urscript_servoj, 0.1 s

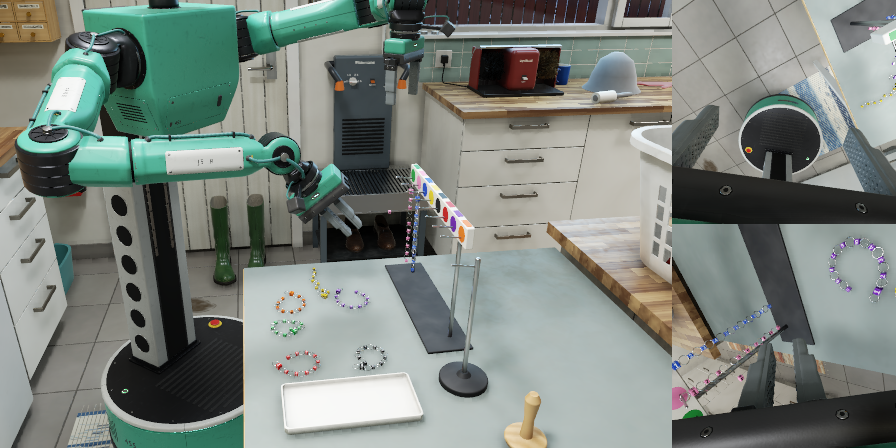R joints 70 51 -79 101 68 -47 -68, 681 -185 157, 51 43 -75, -67 -36 -66, 16. L joints 105 23 -91 78 -78 98 -124, 652 99 359, 0 0 -100, 0 -100 0, 110. Torso joints 716. Camera 1166 -1087 640, -45 78 -42, 87 50 1
servoj([1.2220, 0.8853, -1.3831, 1.7680, 1.1938, -0.8156, -1.1877]) # right
rq_move(217) # right
servoj([1.8280, 0.4014, -1.5856, 1.3695, -1.3560, 1.7024, -2.1604]) # left
rq_move(0) # left
set_torso([0.716])

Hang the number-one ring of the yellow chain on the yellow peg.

servoj([1.2198, 0.8692, -1.3697, 1.7515, 1.2230, -0.9212, -0.9211]) # right
